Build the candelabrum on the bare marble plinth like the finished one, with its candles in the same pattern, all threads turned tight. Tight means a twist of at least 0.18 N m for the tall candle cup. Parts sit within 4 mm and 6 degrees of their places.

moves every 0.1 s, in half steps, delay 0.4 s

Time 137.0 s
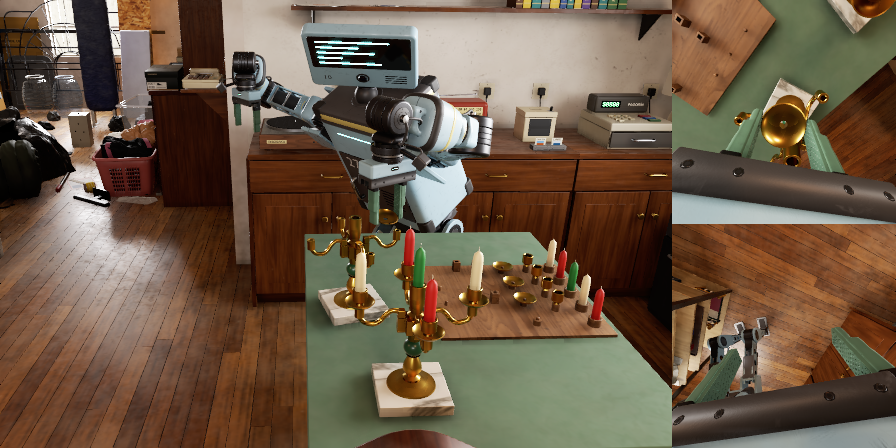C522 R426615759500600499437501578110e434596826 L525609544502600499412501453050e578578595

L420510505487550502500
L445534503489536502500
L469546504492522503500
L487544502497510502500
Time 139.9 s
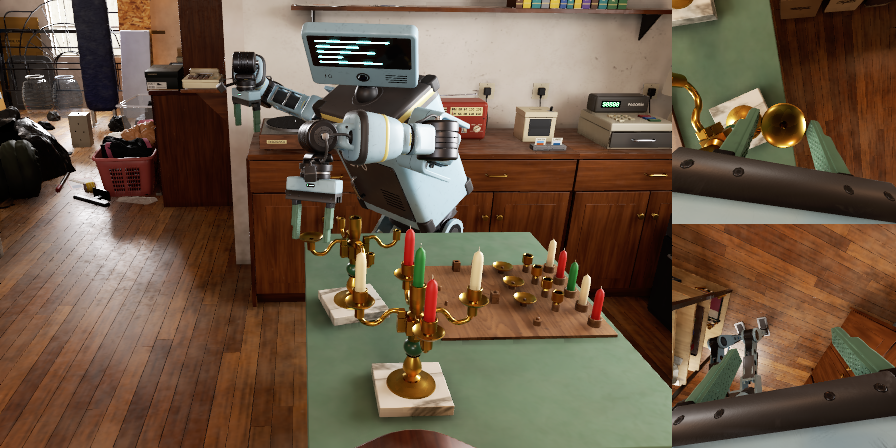C522 R426615759500600499437501578110e434596826 L489623547493596474405502532065e561582595

L496484491
L492466481
L488448472
L490440463499500503500
L507438460499498503500
L528446462502494503500
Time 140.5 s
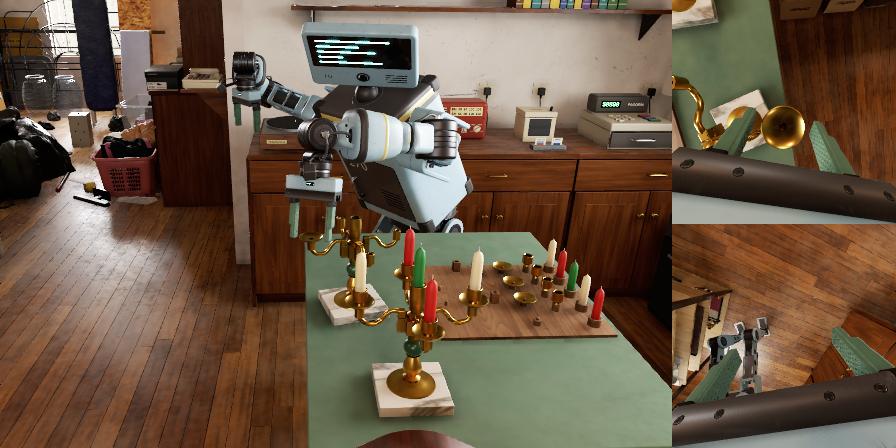C522 R426615759500600499437501578110e434596826 L488621545493596474405502532066e560581595

L555476478503490505500e536502489
L574508496503488505500
L593530506504486507500
L596538515507486507500
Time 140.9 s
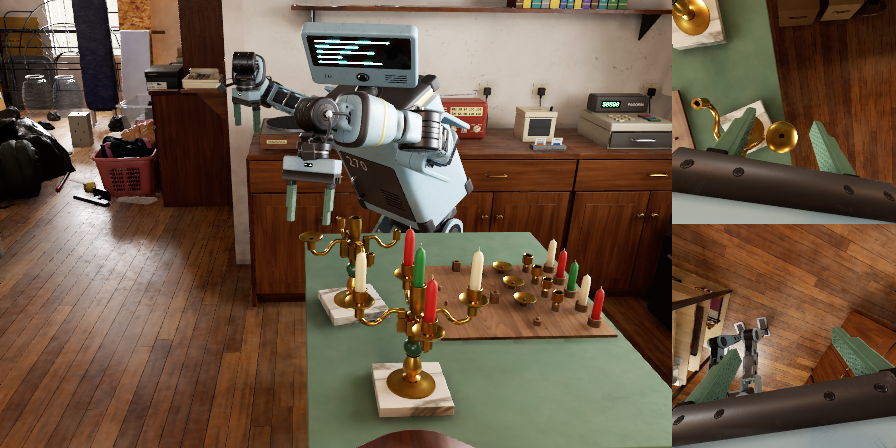C522 R426615759500600499437501578110e434596826 L489609538492596474405500531066e551578599

L600544518507486507500
L599544519507488507500
L600544518509488506500
L600542518511486505500
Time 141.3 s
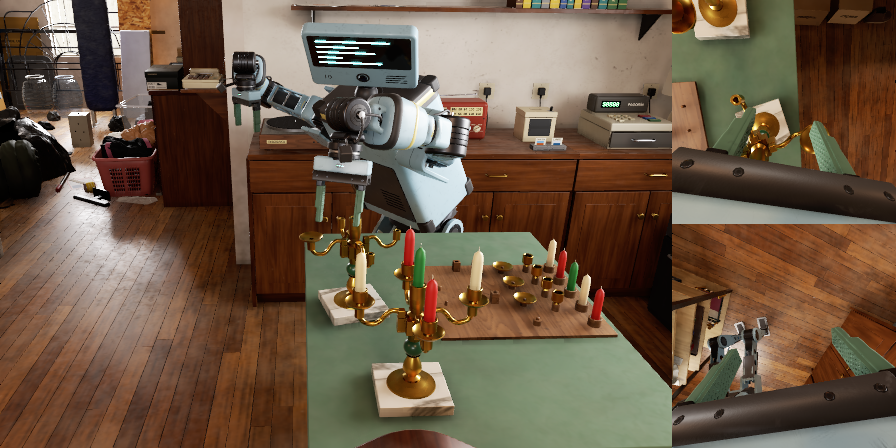C522 R426615759500600499437501578110e434596826 L506611537490597476402495522066e566579595

L600542518509486503500
L600544518511486502500
L600544518513488501500
L603542518512488500500
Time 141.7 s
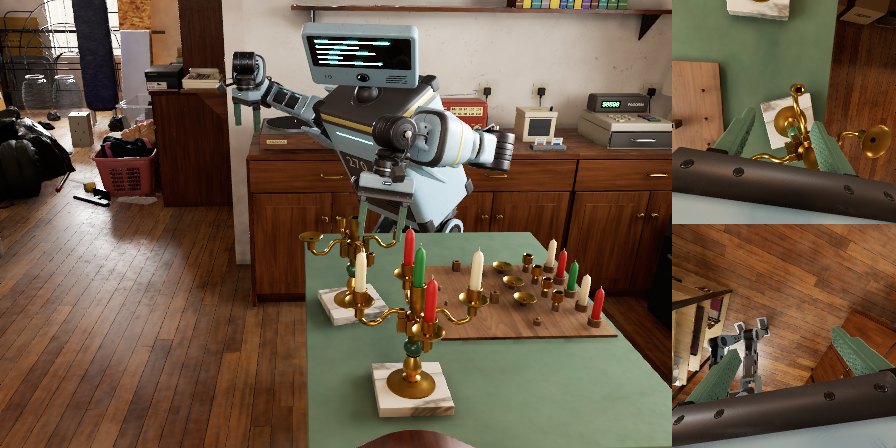C522 R426615759500600499437501578110e434596826 L527620541487597480401489511066e593587594

L603542518513486498500
L601542519515486497500
L601544519516486495500
L603542518517486493500
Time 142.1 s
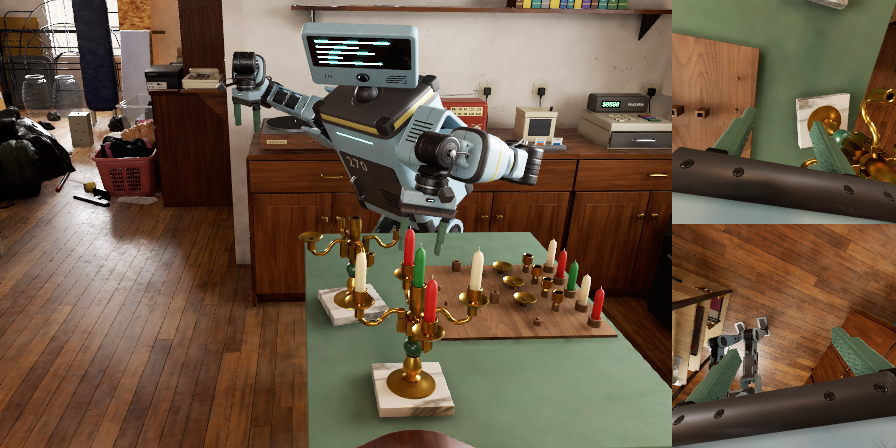C522 R426615759500600499437501578110e434596826 L549629545487598487401487501066e611596599

L603542518518486495500e541530530
L604542520518486495500e538524532
L603542521520486494500e534524533
L601540519518486495500e528522527
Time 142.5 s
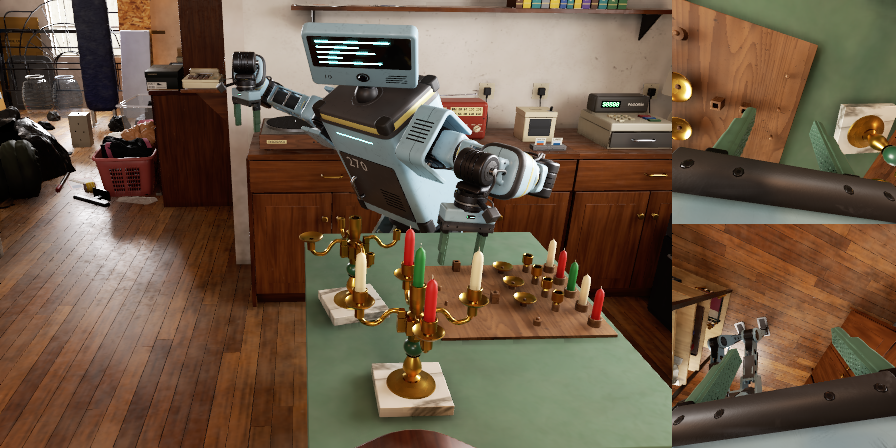C522 R426615759500600499437501578110e434596826 L572639549490599496401490489066e624606606

L596540518518486498500e525520527
L588538517516488499500e520516523
L564536513512492500500e514506514
L533534507506494498500e507504507
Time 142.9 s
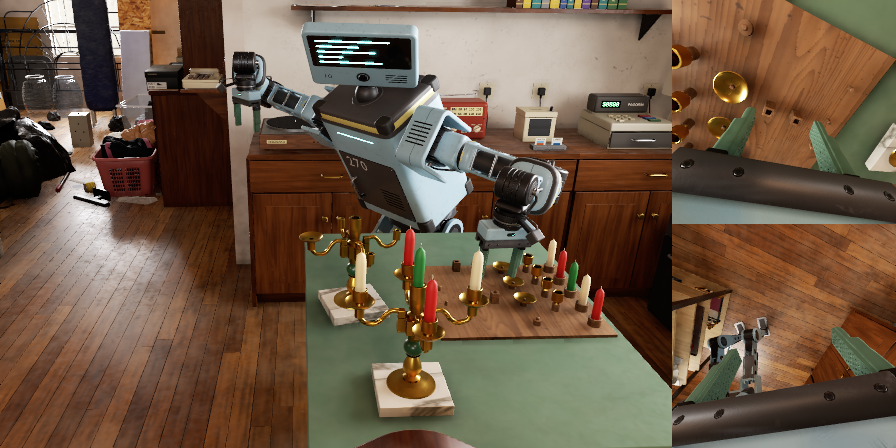C522 R426615759500600499437501578110e434596826 L592647553493599508403494479066e633612613

L508522502
L500510500
hold
hold
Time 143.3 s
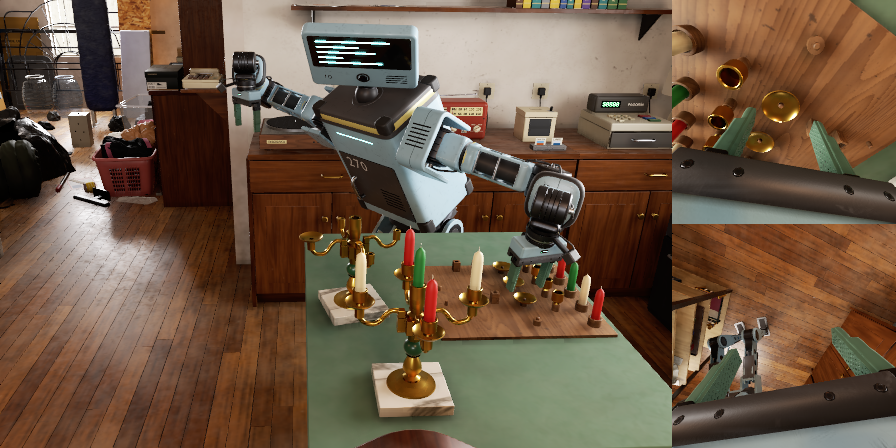C522 R426615759500600499437501578110e434596826 L610656556492598519405498470066e637615618

hold
L498512501
L499526503
L499528503
L500520500
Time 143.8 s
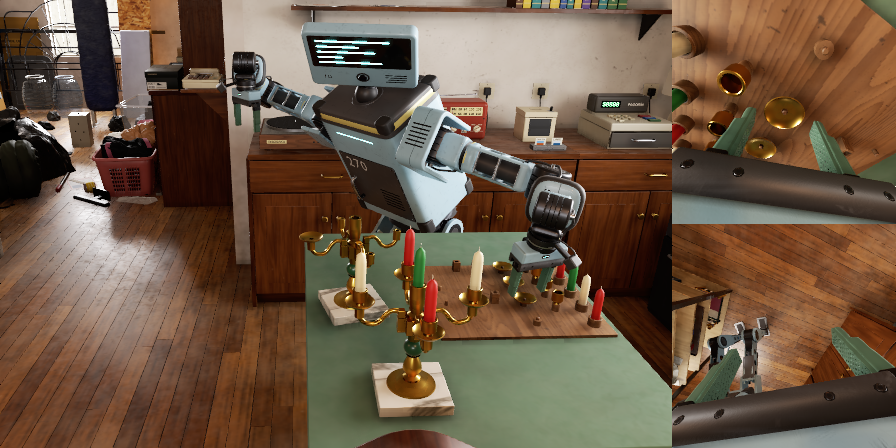C522 R426615759500600499437501578110e434596826 L611659557492598519405499468066e638616619

L500510500
L500504500
hold
L500500500500500500460
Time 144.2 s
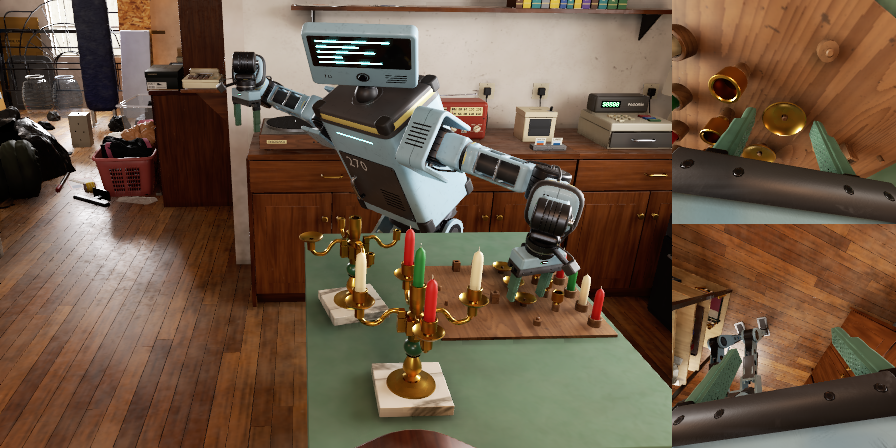C522 R426615759500600499437501578110e434596826 L611662557493598519405499468066e638617620

L500500500500500500460
L500500500500500500460
L500500500500500500490
L500500500500500500490
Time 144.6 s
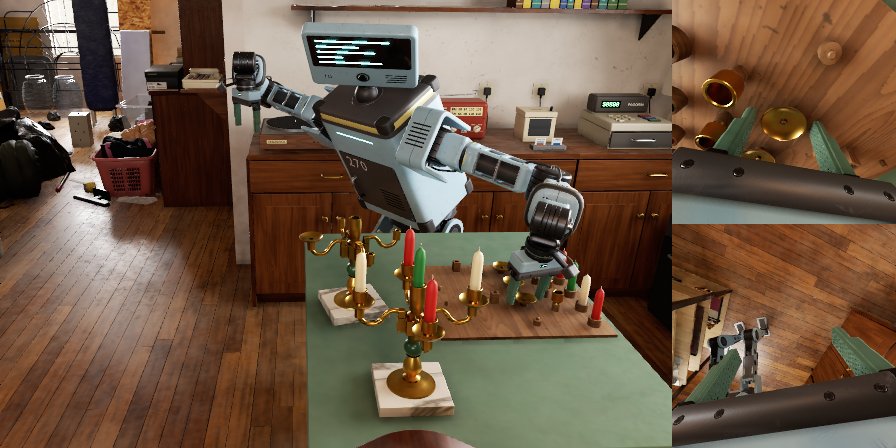C522 R426615759500600499437501578110e434596826 L611664557492598519405499468066e638617620

L500500500500500500490
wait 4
L500482500
L500462500
L500446500
L499438498
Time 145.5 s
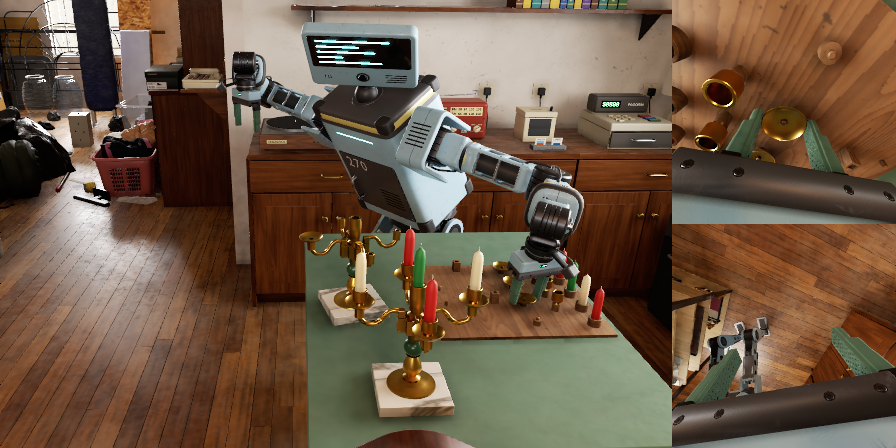C522 R426615759500600499437501578110e434596826 L611664557492598519405499468051e638617620

L497436499
L497438499e495472489
L491440501e500458493
Re501500502 L483444504499502498500e499456496
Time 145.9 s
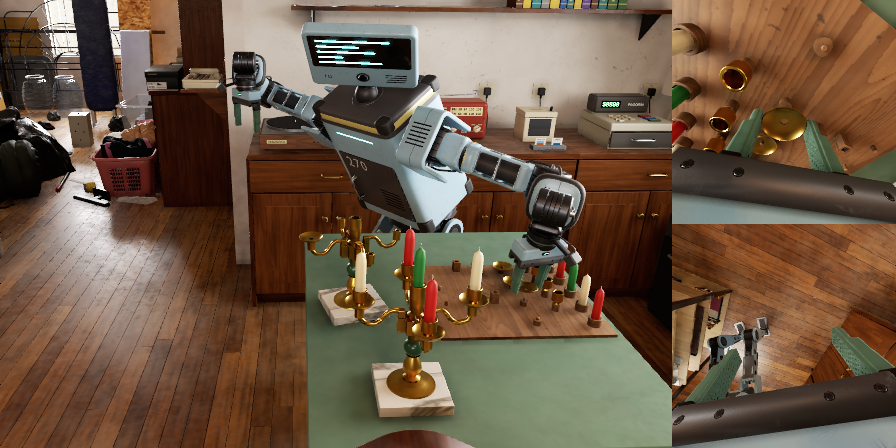C522 R426615759500600499437501578110e434596826 L611655557492598519405499468051e638617619

Re501500502 L474444505497502499500e499458498
L457442507495504503500e495462496
L437444510493504504500e490472492
L419454515492506506500
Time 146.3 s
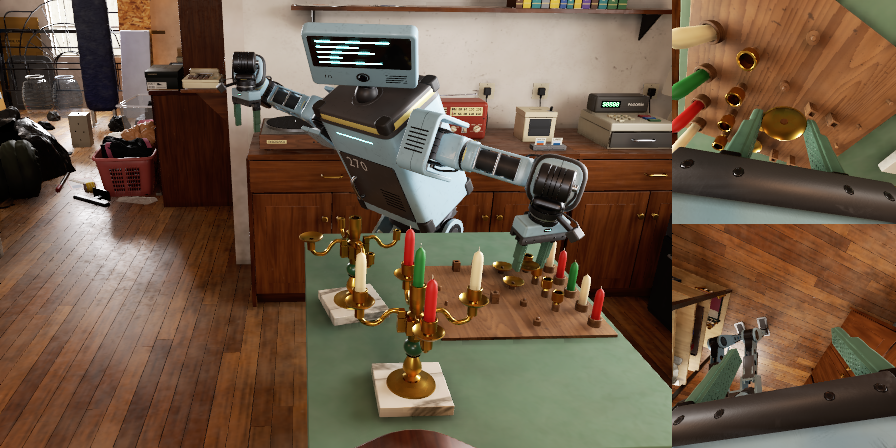C522 R426615759500600499437501578110e434596826 L610642557493598519405499469051e637611617

L404466518491506508500
L395472519491508511500e476510475
L395478519493508512500e472512473
L395478522495508511500
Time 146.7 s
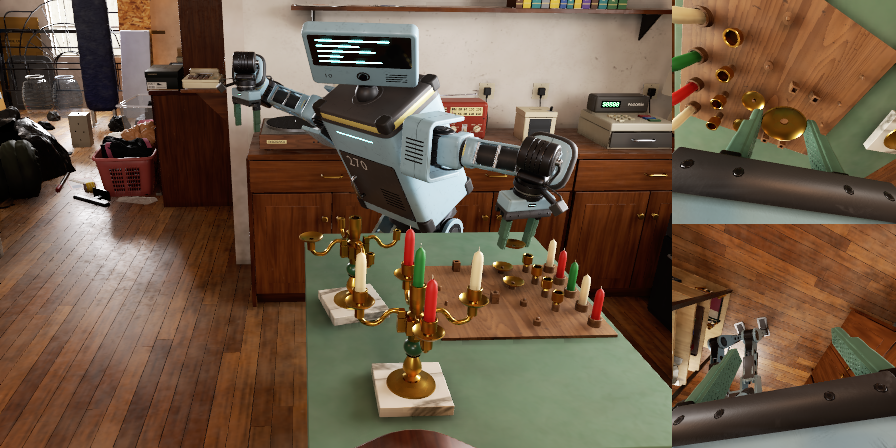C522 R426615759500600499437501578110e434596826 L599630559491599515404496472051e636603616

L395478522497508509500
L395478522500508507500
L395480522502506503500
L396480523503506501500e436478465
